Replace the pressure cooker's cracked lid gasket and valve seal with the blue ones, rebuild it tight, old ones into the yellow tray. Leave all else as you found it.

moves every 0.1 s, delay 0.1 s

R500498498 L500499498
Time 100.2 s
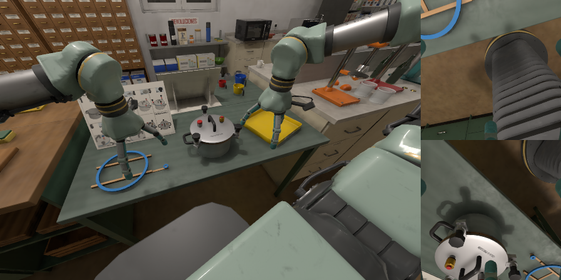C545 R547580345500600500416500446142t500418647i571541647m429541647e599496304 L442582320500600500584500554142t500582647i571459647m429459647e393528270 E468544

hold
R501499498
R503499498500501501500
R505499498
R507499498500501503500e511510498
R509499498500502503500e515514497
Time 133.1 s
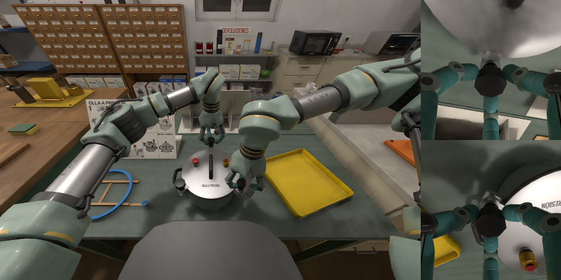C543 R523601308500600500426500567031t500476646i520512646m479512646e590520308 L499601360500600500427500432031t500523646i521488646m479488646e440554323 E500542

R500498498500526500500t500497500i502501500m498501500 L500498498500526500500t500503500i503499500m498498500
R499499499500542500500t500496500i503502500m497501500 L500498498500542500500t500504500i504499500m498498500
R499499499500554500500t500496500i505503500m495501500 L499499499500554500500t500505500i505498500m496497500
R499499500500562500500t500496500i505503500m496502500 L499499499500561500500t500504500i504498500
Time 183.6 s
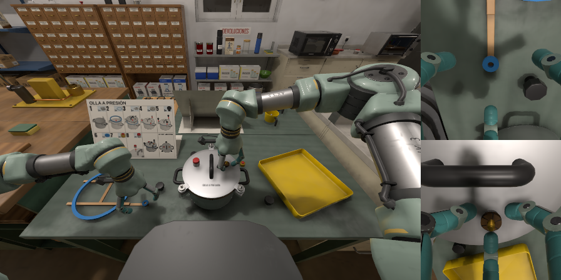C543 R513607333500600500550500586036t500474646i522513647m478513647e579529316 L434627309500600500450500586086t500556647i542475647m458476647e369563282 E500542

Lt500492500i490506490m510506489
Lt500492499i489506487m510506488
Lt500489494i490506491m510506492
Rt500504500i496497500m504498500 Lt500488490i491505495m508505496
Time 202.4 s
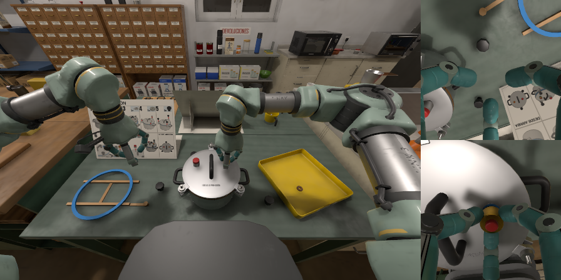C543 R513603333500600500569500427019t500482645i517508646m486509645e582539317 L436586324501600500400501500034t500525633i522488633m478487633e376546292 E500542

R500500499499568500500
R500500499499562500500
R500500499500552500500
R500500499500534500500e497513502
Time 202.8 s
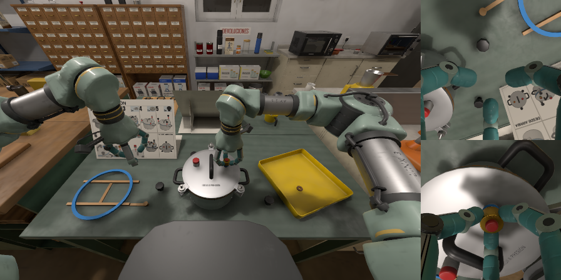C543 R513603333500600500500500400019t500482645i517508646m486509645e582544318 L436586324501600500400501500034t500525633i522488633m478487633e376546292 E500542

hold
hold
Rt501510496i483492491m511493494
hold
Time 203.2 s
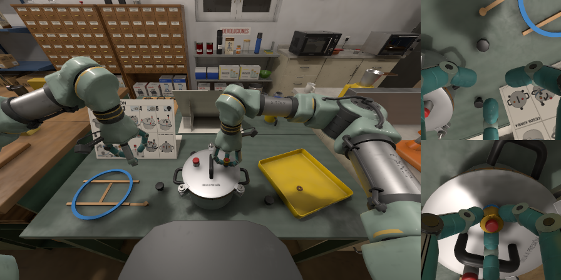C543 R513603333500600500477500403019t500482645i517508646m486509645e582547318 L436586324501600500400501500034t500525633i522488633m478487633e376546293 E500542

hold
Lt500506506i506496506m494497506
Lt500523514i521488514m479488514
Lt500539515i534480515m466481515
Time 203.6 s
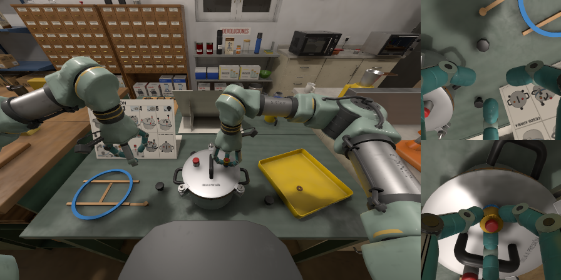C543 R513603333500600500477500403019t500482646i516509646m486508645e582547318 L436586324501600500400501500040t500528636i525486636m476486636e376546293 E500542

Lt500549508i539477509m461477509
Lt500536501i532482501m468482501
Lt500520497
Lt500506498
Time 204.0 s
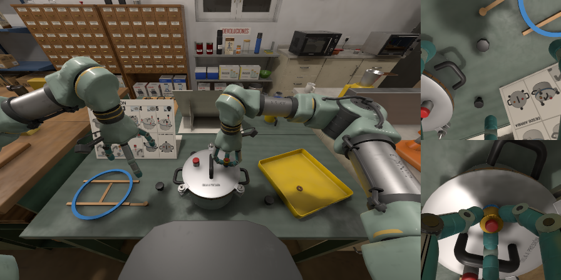C543 R513603333500600500477500403019t500482646i516509646m486508645e582547318 L436586324501600500400501500139t500579648i567462648m434462648e376546293 E500542

Li502498499
R501499499500500500500
Rt501511495
hold
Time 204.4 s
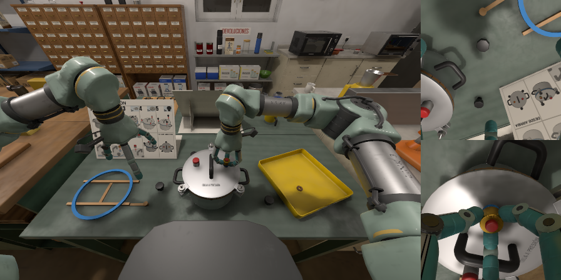C543 R513603333500600500477500403019t500482645i516509646m485508645e582547318 L436586324501600500400501500142t500582647i571459647m429459647e376546293 E500542

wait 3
Rt501510495i483491490m512494494
hold
Rt501510496i484492491m511495495 Lt500499500i499501500m500500499
R500499499500499500500t501505498i492496496m505497498 Lt500490500i492505500m508504500
R500500498500497500500t500499500i500500501m500499500 Lt500488500i490506500m510506500
R499500498500496500500t500498500i501501500m499501500 L505499499t500489500i491505500m510505500
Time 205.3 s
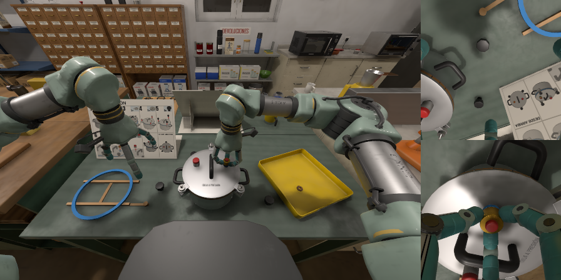C543 R513603333500600500478500402020t500482646i517509646m485508646e582547318 L436586324501600500400501500137t500576647i566462647m433462647e376546293 E500542

R500500498500495500500t500497500i502501500m498502500 L512500500t500492499i491505499m509505499
R500495499t500497500i503502500m497503500 L527501501t500494499i491505499m509505499
R501488499t500493500i506503500m493504500 L544502502t500495500i491505500m509505500
R503480499500496500500i505503500m493504501 L559503503t500494500i490506500m510506500
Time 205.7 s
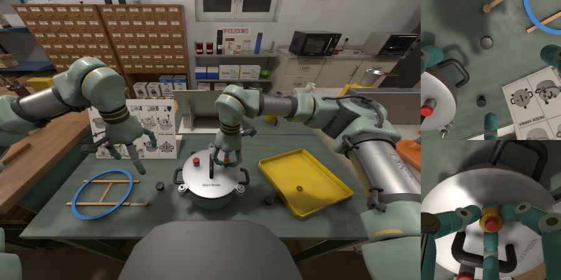C543 R513603333500600500483500402027t500478646i519511646m483510646e582546318 L441586324501600500400501500111t500565646i554469647m446469647e379546295 E500542

R506474498500492501500t500495501 L567503504t500493500i489506500m511506500
R516474496500480501500 L571503504t500492500i490506500m510506500
R529477493500466500500i501501500 L572503504t500492500i490506500m510506500
R542483490500453500500 L572504503t500492500i490506500m510506500
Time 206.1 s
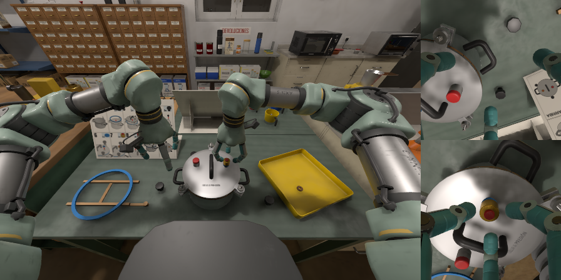C543 R515595333499600500496500400038t500472647i524513646m477513646e583541317 L463588326500600500400500500088t500557646i543475647m457475647e395547308 E500542

R548488488500444500500 L572504503t500492500i490506500m510506500
R550492488500439500500 L570504503500501500500t500492500i490506500m510506500
R550494488500437500500 L567504504t500488500i489506500m511506500
R549495489500437500500 L556503503t500488500i494503500m506503500
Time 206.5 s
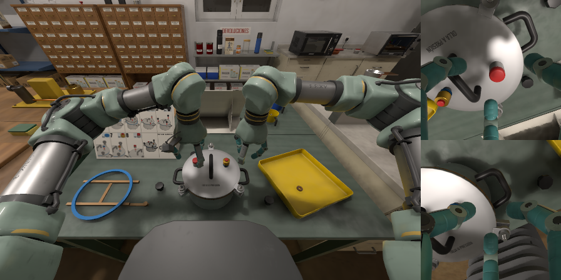C543 R531592329500600500556500417039t500472647i524514646m477514647e596534310 L486589327500600499400500500064t500547646i532482647m468482647e417548319 E500542

R549496488500437500500 L541502502t500488500i495503500m505503500
R548497488500439500500 L524500501t500488500i497502500m503502500
R548498488500441500500 L510500500t500499500i496502499m504502499
R541498490500451500500 Lt500496499i490506497m510506497
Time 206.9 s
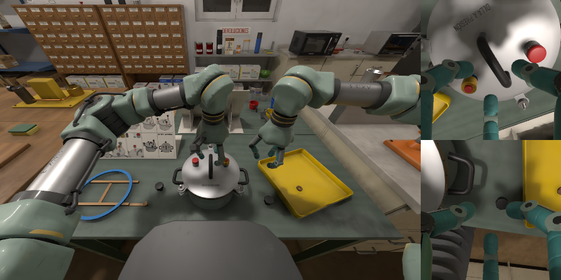C543 R549591325499600500598501483039t500472647i524514646m477514647e613531296 L500590329500600500400500501043t500532646i525485647m475486647e433548322 E500542

R532499492500463500500 Lt500499500i499501500m501501500
R520499494500478499500 Lt500492499i494503498m506503498
R509499497500489499500 Lt500498500i504498501m496498501
Lt500498500i499501500m501501500
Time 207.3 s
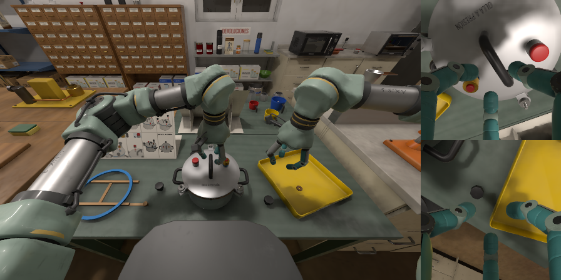C543 R558591324500600500599500517039t500472647i524514646m477514647e619530289 L500591329500600500400500501033t500528646i520488645m480488645e432548322 E500542

R499498499 Lt500500501i504498502m496498502
Li503498501m497498501
hold
hold
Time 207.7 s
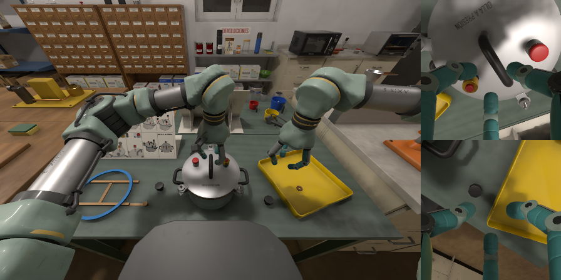C543 R559591324500600500598500517039t500472647i524514646m477514647e620530289 L500591329500600500400500501039t500528647i524486647m476486647e433548322 E500542

R499499499
L497498498
hold
hold
L498499499
